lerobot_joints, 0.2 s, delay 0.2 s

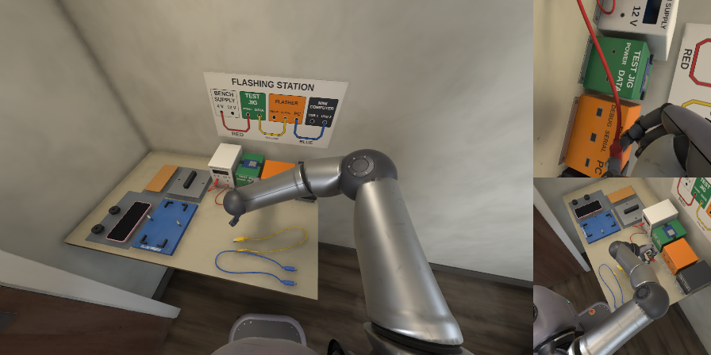R joints 109 3 56 101 53 84 -111, 514 23 107, 27 -65 -71, 93 38 0, 4, tips 15 25 91, 16 45 92, 6 38 52, -8 36 47. Torso joints 801. Base. Camera 129 4 622, 67 4 -75, 5 -100 0
{"j1.pos": 108.9, "j2.pos": 3.2, "j3.pos": 56.4, "j4.pos": 100.8, "j5.pos": 53.5, "j6.pos": 84.0, "j7.pos": -111.4, "grip.pos": 5, "thumb_x.pos": 14.8, "thumb_y.pos": 25.5, "thumb_z.pos": 91.0, "index_x.pos": 15.7, "index_y.pos": 45.3, "index_z.pos": 92.1, "middle_x.pos": 5.7, "middle_y.pos": 38.2, "middle_z.pos": 52.1, "ring_x.pos": -8.4, "ring_y.pos": 36.5, "ring_z.pos": 46.8, "t1.pos": 800.5, "forward.pos": 0.0, "left.pos": 0.0, "turn_left.pos": 0.0}

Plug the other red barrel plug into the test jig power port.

{"j1.pos": 109.1, "j2.pos": 1.6, "j3.pos": 55.8, "j4.pos": 96.6, "j5.pos": 42.9, "j6.pos": 61.2, "j7.pos": -126.0, "grip.pos": 0, "thumb_x.pos": 16.8, "thumb_y.pos": 42.5, "thumb_z.pos": 81.0, "index_x.pos": 19.6, "index_y.pos": 28.3, "index_z.pos": 79.1, "middle_x.pos": 5.8, "middle_y.pos": 37.4, "middle_z.pos": 52.6, "ring_x.pos": -8.4, "ring_y.pos": 35.9, "ring_z.pos": 46.3, "t1.pos": 800.2, "forward.pos": 0.1, "left.pos": 0.0, "turn_left.pos": 0.0}
